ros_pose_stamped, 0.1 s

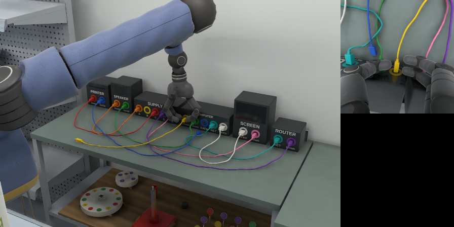R 845 -169 41, 0 -11 -99, -27 96 -10, 25, tips 0 -25 159, 15 23 160, -15 23 160. Base. Camera -397 -1181 824, 68 60 -42, 65 -76 -2
pose: {position: {x: 0.8449, y: -0.1695, z: 0.0407}, orientation: {x: 0.137, y: -0.989, z: 0.052, w: 0.008}}
gripper: {position: 0.0255}
thumb: {thumb_x: 0.0000, thumb_y: -0.0249, thumb_z: 0.1586}
index: {index_x: 0.0152, index_y: 0.0235, index_z: 0.1600}
middle: {middle_x: -0.0152, middle_y: 0.0226, middle_z: 0.1600}
base: {forward: 0.0000, left: 0.0000, turn_left: 0.000}

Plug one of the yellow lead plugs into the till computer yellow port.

pose: {position: {x: 0.8439, y: -0.1694, z: 0.0501}, orientation: {x: 0.136, y: -0.989, z: 0.051, w: 0.009}}
gripper: {position: 0.0333}
thumb: {thumb_x: 0.0000, thumb_y: -0.0286, thumb_z: 0.1589}
index: {index_x: 0.0152, index_y: 0.0252, index_z: 0.1601}
middle: {middle_x: -0.0152, middle_y: 0.0281, middle_z: 0.1602}
base: {forward: -0.0001, left: 0.0000, turn_left: 0.000}
